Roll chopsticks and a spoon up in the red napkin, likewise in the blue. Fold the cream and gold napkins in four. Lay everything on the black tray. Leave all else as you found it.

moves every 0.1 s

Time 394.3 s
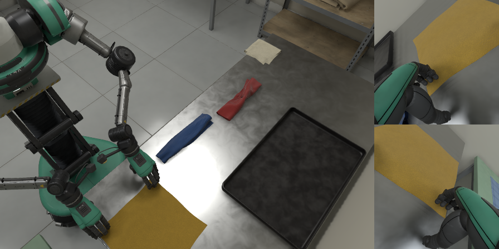C554 R421754329497600503573504432073t515503624i521591625m504592625r488591622l473593608e319694342 L459755369497600503426496568073t515497624i521410625m503408626r488409622l473410609e434698469

R478503519 L479503520m501502500
R478502520m500498500 L478503521m501502500
R478502520e482499497 L478502521e502501520
R478502519 L479502521m500502501
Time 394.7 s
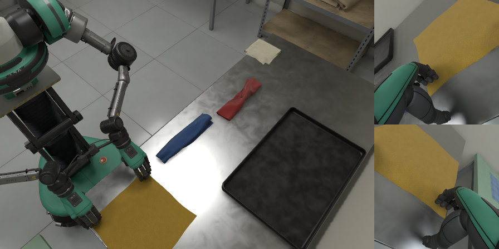C554 R412754337497600503573504432073t515503624i521591625m504591625r488591622l473593608e311695340 L450755377497600503426496568072t515497624i521410625m504409625r488409622l473410609e434699478

R479502518 L481502519
R481503517500500501500t500501500r500498500l500498501 L482503518500500500500i500501500m500501500r500502500l500499500
R485505513497500497500i500499500r500499500l500499500 L486506514497500497500t500499500i499500500m500502500r500501500l500498499
R489507509493500493500i501500500r500498500l500499501 L490508510494500493500t501500500i500501500m499500500r500502500l500499500
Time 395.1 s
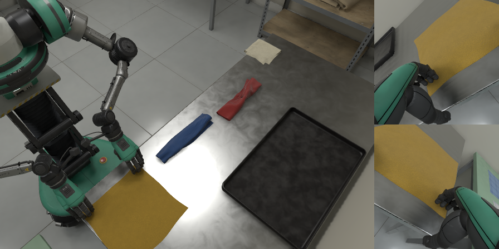C554 R405755344499600500573501432072t515503624i521590625m504591625r488590622l473591608e304695340 L443755384500600500427500568072t515497624i521410625m505410625r488410622l473409609e434700486

R492508507491500491500t500505500i500497500m500498500r500495500l500496501 L492509508492499491500t500495500i500503500m499501500r500506500l500505501
R493508506491500490500t500502500i500498500r500499500l500499500 L493509507491499490500t500498500i500501500m500502500r500501500l500501501
R493508506491500490500t500505500i500497500r500496500l500497500 L494509507490499490500t500495500i500503500m500503500r500504500l500504500
R493508506491500490500t500499500i500499500r500501500l499503499 L494509507490500490500t500500499i500501500r500498500l500499500
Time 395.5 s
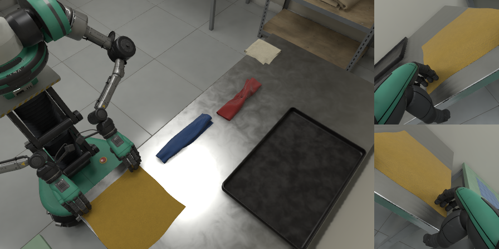C554 R403757346515598486572480434068t515507624i521589625m504590625r488587622l473586610e297699343 L440758386515598486428521566068t515494624i521412625m504409625r488413622l473412609e430703493

R493508506490500490500t500499500i500499500m500497501l499504499e488507506 L494509507491500490500t500498500i500502500m500501500r500502500l500502500e492506513
R493508506491500490500t500501500i500497500r499500500l499503499e490507506 L494508507491499491500i500502500m500503500r499500500l500499500e492506510
R495506504493500492500t500504500i500498500m500499500r500497500l499500499e492506506 L495506505493499493500m500505500r500501500l500501500
R496504503496500495500t501511500i500494500m500497500e495504505 L497504503495500495500t500498500i500504500r500502500l500502500
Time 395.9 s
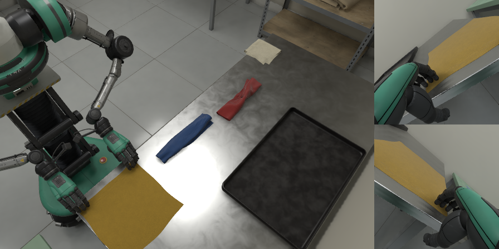C554 R401759348529592474568461438066t515508624i521588625m505590625r487586622l472587610e293701345 L438760388528592474432539562065t515492624i521413625m505410625r487414622l473412609e427706497

R497503502497501496500t500502500i500495500m499495500e497503503 L498503503497500496500t500498500m499505500l500502500
R497502501497501496500t500501500i500494500r500497500l500498500 L498503503497499497500t500496500i500505500m499505500r500504500l500503500
R497503502496500497500m500495500 L498503503497499497500m500505500
R497502502496500497500t500503500i500495500m500495500r500496500l500496500 L498503503497500496500t500496500i500505500m500505500r500504500l500504500
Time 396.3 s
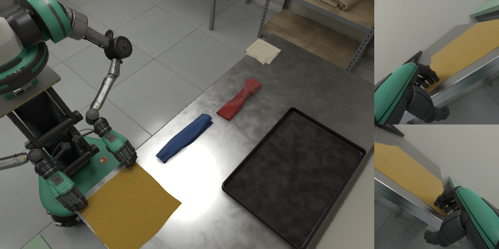C554 R400759349534589469565454440058t515512625i521584625m504586625r488583622l472584609e291703347 L438760388534589469435546560058t515488624i521417625m504414625r488418622l473416609e425707499

R497502502497500496500i500495500m500495500r500497500 L498503503497500496500t500497500m500505500
R497502502497500496500t500504500i500495500m500495500r500496500l500496500 L498502503497499497500t500496500i500505500m500505500r500504500l500504500
R497502502497500497500i500495500m500495500r500497500 L498502503497499497500i500505500m500505500
R497502502497500497500t500504500i500495500m500495500r500496500l500496500 L498502503496500496500t500496500i500505500m500505500r500504500l500504500
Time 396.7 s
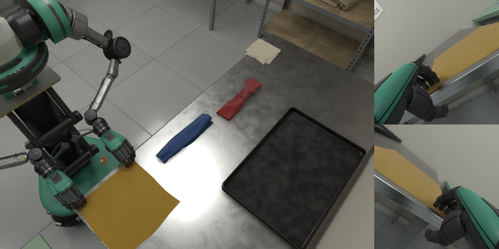C554 R399759349539585464563447443050t515516625i521580625m504581625r488578622l472580609e290704348 L437761389539585464438553558050t515484624i521421625m504418625r488422622l473421609e424708500

R497502501497501496500i500495500m500495500 L498502503496500496500i500505500m500505500
R497502501496501496500t500504500i500495500m500495500r500496500l500496500 L498502504497500497500t500496500i500505500m500505500r500504500l500504500
R497502502496500497500t500503500i499495500m500495500 L498502503497499497500t500496500i500505500m500505500
R497501502497500497500t500504500i499495500m500495500r500496500l500496500 L498502503497499496500t500496500i500505500m500505500r500504500l500504500
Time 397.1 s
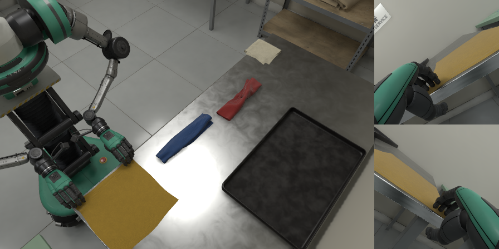C554 R398759350544580459559440446042t515520625i521576625m504577626r488574622l472575609e289705349 L436760390544580459441559554041t515480624i521425625m504423625r488426622l473425609e422709501

R497501502497500496500i500495500m500495500r500497500 L498502503497500496500t500496500i500505500m500505500r500503500
R497501502497500496500t500504500i500495500m500494500r500496500l501496500 L498501503496500497500t499496500i500505500m500505500r500504500l500504500
R497501502497500496500t500504500i500494500m500494500r500497500 L498501503496500497500i500505500m500505500
R497501502496501496500t500505500i500494500m500494500r500496500l500496500 L498501503497500496500t500496500i500506500m500506500r500504500l500504500
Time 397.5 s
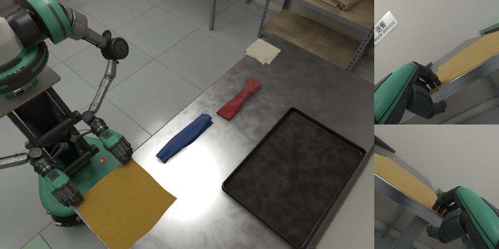C554 R398759351549575456556434449033t515524625i521571626m504572626r488569622l473571609e288706351 L435760391548575455445566551032t515476624i521429626m504427626r488431622l472429609e421710502

R497501502496501496500i500494500m500493500 L498501503497499496500i500506500m499506500
R497501502497500497500t500507499i500495499m500496499r500495500l500495500 L497501503497499497500t500499500i499502500m499501500r500503500l500503500
Rt499501500i500497499m500496499r500499500l500499500 L498501502498500498500t500493499i499506499m500503499r500505500l500504500
Ri500498499 Lt500499500i500503499m500504499r499500500l500499500
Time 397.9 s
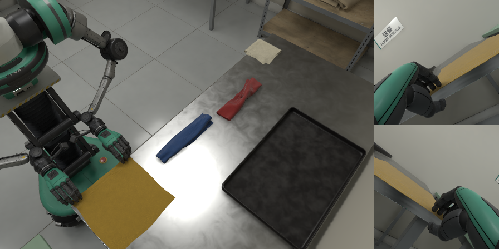C554 R397759352552571452552429452023t515530624i521567625m504568626r488565622l472567609e288707352 L434760391552571452448571548026t515472624i521432626m504430626r488435622l472433609e419711502

Ri500498500m499497499 Lt500495499i500505499m500503499r500504500l500503500
Rt500499500m499496499 Lt500502500i500501500m500503500r500498500l500498500
Rt500498500m499497499r500501500l500502500 L500501501t500503500m500502500r500497500l500497500
R499499499m500497499 L500499501
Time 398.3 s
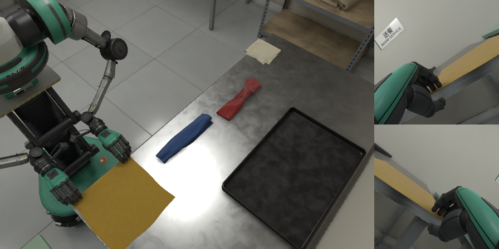C554 R397759352552571452552429452025t515527625i521567626m503567625r488567622l472569609e288707352 L434760392552571452448571548024t515472624i521433626m504432626r487433622l472431609e419711502

R500496499t500497500i500500499m500499499r500503500l500503500 L501496500t500504500i500498499m500500499r500496500l500496500
R502498497t500493500i500507500m500506500r500507500l500507500 L503498498t500508500i500492499m500494499r500493500l500493500
R503502497t500498500i500503500m500503500r500502500l500501500 L503502497t500502500i500497500m500497500r500498500l500498500
R502505498t500495500i500506500m500507500r500505500l500505500 L502505498t500506500i500494500m500494500r500495500l500495500
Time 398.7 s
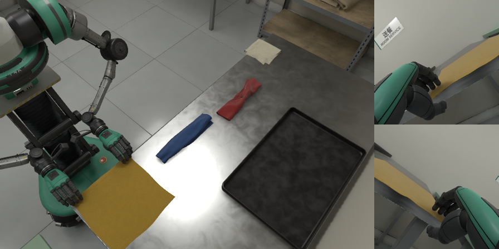C554 R398759351552571452552430452032t515523625i521570625m504570625r488571622l472573609e288707352 L435760391552571452448571548033t515477624i521428625m504429625r487428622l472427609e420711502

R501505499t500496500i500504500r500504500 L501505499m500496500
R500505499i500504500 L500505500i500497500
R500504500t501500500i500499500m501500500r500499500l500499500 L500504500t500499500i500501500m500501500r500501500l500501500
hold
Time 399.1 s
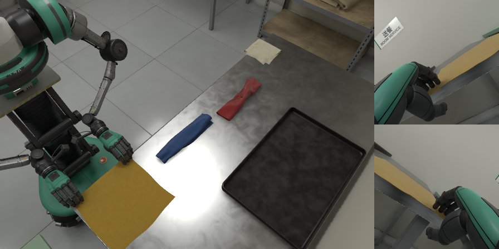C554 R398760351552571452552429452040t515520625i521575625m504575625r488574622l472576609e289708352 L435761391552571452448571548040t515480624i521425625m504424625r487426622l472424610e419712501

R499501501500500500500t500504500r500497500 L499501501t500497500r500503500
R499500501t500503500i500495500m500495500r500497500l501498500 L499500501t500497500i500504500m500505500r500503500l500503500
R499500501t500503499i500498499m500499500r500496500l501496500 L499500501t500495500i500502500m500502500r500503500l500504500
R498499501t501512498i499493499m500497500l500496500 L499499502t500499500m500502500l501501500
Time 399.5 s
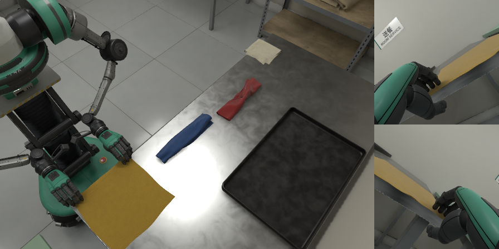C554 R397760351552571452552429452035t515524624i521573625m504574625r488570622l473572609e289708352 L435761391552571452448571548034t515476624i521427625m504426626r487429622l472428610e419712502

R498499502t500504500i500495500m500495500r500496500l500497500 L499499502t500497500i500505500m500506500r500505500l501505500
R499499501t500502500l500497500 L499498501t500497500e503498499
R499499501t499501501i500495500m500495500r500495500l500495500 L499498501i500505500m500506500r500506500l500505500
R499499501i500494500m500494500 L499499501t500497500i500505500m500506499l500503500
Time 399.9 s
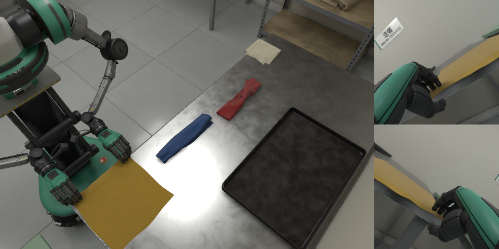C554 R397759351552571452552429452025t515529624i521569626m504570626r488566622l472567609e288708352 L434760392552571452448571548026t515473624i521432625m504431626r487434622l473432610e420711502

R499498501i500494500m500494500r500495500l500495500 L499499501t500497500i500505500m500506499r500505500l500504500
R499498501t500503500i500494500m500494500 L499499501t500497500i500505500m500506499
R499499500t500504500i500493499m500493499r500496500l500496500 L499499501t500496500i500506500m500506500r500505499l500505500
R499499500t500504500i500493499m500493499 L499499501i500506500m500505500
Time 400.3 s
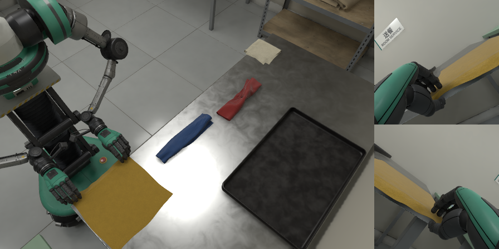C554 R396758352552571452552429452017t515532624i521564626m504565626r488561622l472563609e288707352 L434759392552571452448571548019t515470624i521436626m504435626r487438622l473436610e420711502

R499499501t501508498i500493498m500496498r500496500l500496500 L499499501t500496500i500507499m500506499r500504500l500504500
R499499501t502518493i499489496m500493497r500495500l500496500 L500499501t500496500i500506499m500507499
R499498501t503526488i499485494m500491496l500496500 L500499501t500496500i500507499r500505500l500505500
R499497500t502520491i499489496m500493498 L500499501t500496500m501506500r500506500l500506500
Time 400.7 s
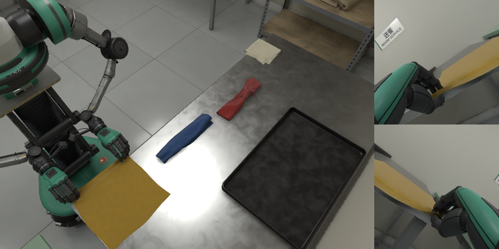C554 R396757352552571452552429452000t516545620i521556624m504556623r488556622l472558609e287707352 L434758392552571452448571548007t515464624i521444625m503440626r487444622l472442610e420710503

Rt502516492 L499499501t500496500i500505500m501506499r500506500l500506500
R500499500t502515493i499488496 L500499501t500496500i500505500m500507499r500506500l500506499
Rt502516493m500497499r500499500l500499500e502498498 L500500501t500495500i499506500m500507499r500506500l500506499
R500499500i499486495r500498500l500498500 Lt500494500i499506499m500505500
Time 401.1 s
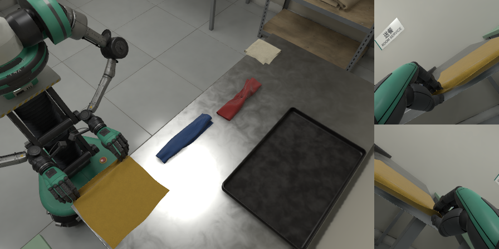C554 R396757352552571452552429452000t515546621i521557625m504555623r488555622l472557609e287707352 L433758393552571452448571548000t515462625i521448626m504448625r487452622l472450609e420710503

Rt503516492m500496499 Lt500493499i500506498m500505500
Rt503517492i499485495r500498499l501498500 Lt500492499m500505500
Rm501495499 Lt501488496i499508497m500503498
Ri500484494 Lt502477491i498513495m501505497
Rt503518491m501495498r500499500l500499500 Lt504468485i497519492m501507495
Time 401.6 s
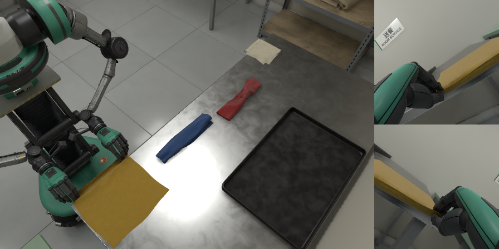C554 R396757352552571452552429452000t516546621i521557625m504554624r488552621l473554610e287706351 L433758392552571452448571548000t515460625i522448626m504450625r487453622l472452609e420710503

Rl500499500 Lt504468485
Rt502519491r500499500l500499500
hold
R500499500 L500499500
R500496500r500499500l500499500 L500496500
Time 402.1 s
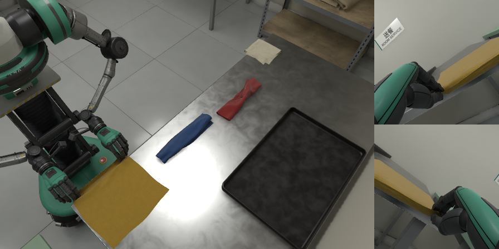C554 R396757352552571452552429452000t517547621i523557626m505554624r488551621l473553610e287706351 L433758392552571452448571548000t514459625i522449626m504450625r487453622l472452609e420710503

R500492500501500501500i497484494m500495498 L500491500501500501500
R500489500502500502500 L500488500502500502500
R501486499502500502500i497483493 L501486500502500503500
R501483499503500503500 L501483500503500504500
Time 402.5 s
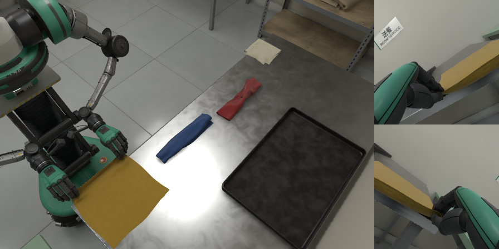C554 R396753352550573454554432450000t516547621i522557626m504553624r488550621l473552610e286705350 L433753392550573454446568550000t514458625i522449626m504450625r487453622l472452609e421709504

R501480499505500505500 L501481500505500505500
R501478499506500507500 L501478499507500506500
R502475499508500508500 L501475499508500508500
R501475499508500509500e503486488 L501475499508500509500e514488497
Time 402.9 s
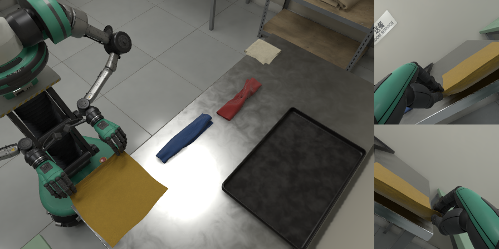C554 R396745352544580459559440446000t516547621i521557626m504553624r488550621l473552610e285701347 L434746392544580460441560554000t514458625i522449626m504450625r487453622l472452609e425705505

R501475499508500509500 L501476499508501509500
R501476498508500509500 L501477499508501509500t505471486
R501477499508500509500 L501478499508500508500
R502478499507500508500 L501479499508500508500
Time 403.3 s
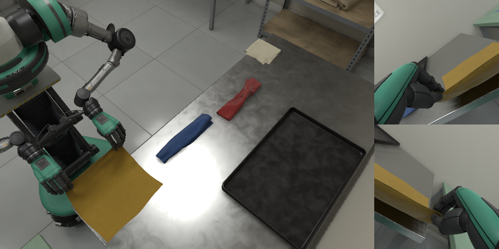C554 R396734352531591471567458439000t516547621i521557626m504553624r488550621l473552610e288695342 L434735392531590471433543561000t513457624i522450626m504449625r487453622l472452609e430701503

R502479498507500508500 L501480499507501508500m501509496
R502479498508500508500 L502480499507501508500
R502481499507500507500 L502482499507500507500
R501488499504500504500 L501489499505500504500
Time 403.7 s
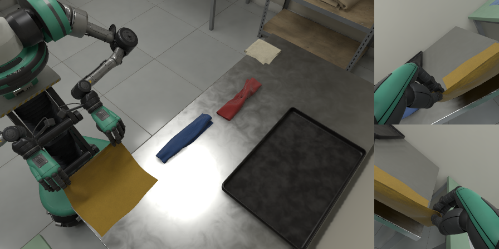C554 R397725352520596481571472435000t516547621i521557626m504553624r488550621l473552610e292692339 L434727392520596481429528565000t513457624i522450626m505449626r487453622l472452609e433698498

L500496500
hold
hold
L500500500
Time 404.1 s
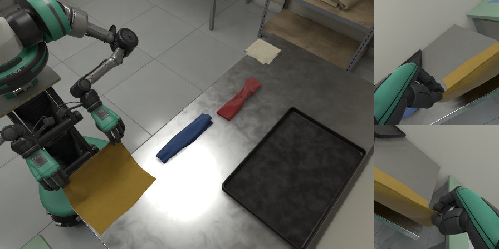C554 R397724351519596482571474434000t516547621i521557626m504553624r488550621l473552610e292692339 L434726392519597483429526566000t513457624i522450625m505449626r487453622l472452609e434698497

hold
hold
hold
hold
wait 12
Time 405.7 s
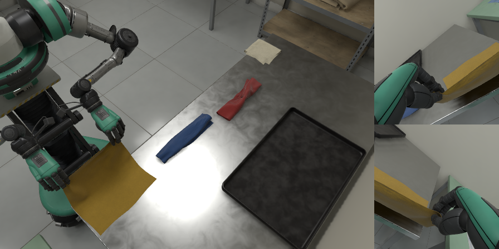C554 R397724351519596482571474434000t516547621i521557626m504553624r488550621l473552610e292692339 L434726392519597483429526566000t513457624i522450625m505449626r487453622l472452609e434698497

hold
hold
hold
hold
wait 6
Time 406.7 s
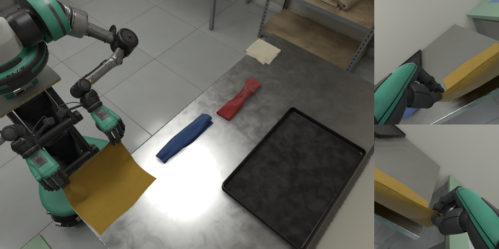C554 R397724351519596482571474434000t516547621i521557626m504553624r488550621l473552610e292692339 L434726392519597483429526566000t512457624i522451625m505448627r487453622l472452609e434698497

hold
hold
hold
hold
hold
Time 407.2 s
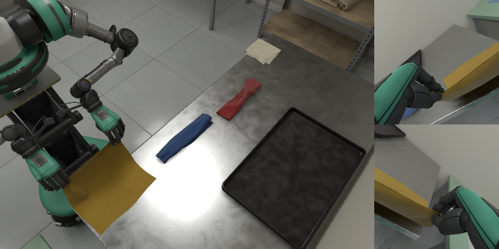C554 R397724351519596482571474434000t516547621i521557626m504553624r488550621l473552610e292692339 L434726392519597483429526566000t512457624i522451625m505448627r487453622l472452609e434698497

hold
hold
hold
hold
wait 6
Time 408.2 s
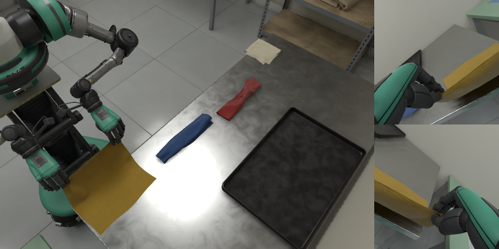C554 R397724351519596482571474434000t516547621i521557626m504553624r488550621l473552610e292692339 L434726392519597483429526566000t512457624i522451625m505448627r487453622l472452609e434698497

Lm500511494
hold
hold
hold
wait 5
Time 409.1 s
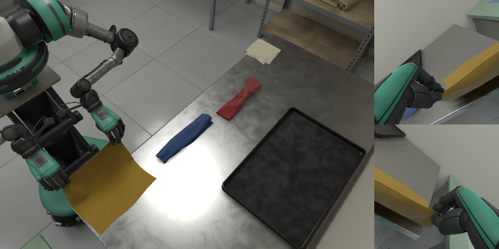C554 R397724351519596482571474434000t516547621i521557626m504553624r488550621l473552610e292692339 L434726392519597483429526566000t512456624i522451625m505448627r487453622l472452609e434698497

hold
hold
hold
hold
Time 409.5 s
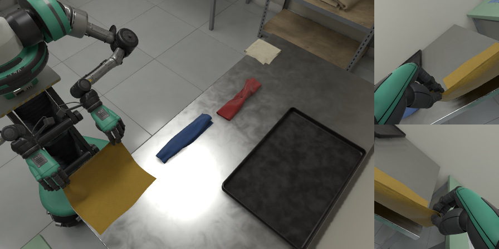C554 R397724351519596482571474434000t516547621i521557626m504553624r488550621l473552610e292692339 L434726392519597483429526566000t512456624i522451625m505448627r487453622l472452609e434698497

hold
hold
hold
hold
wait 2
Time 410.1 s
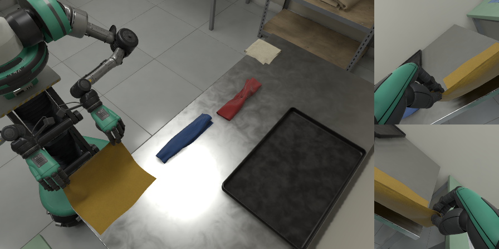C554 R397724351519596482571474434000t516547621i521557626m504553624r488550621l473552610e292692339 L434726392519597483429526566000t512456624i522451625m505448627r487453622l472452609e434698497

hold
hold
hold
hold
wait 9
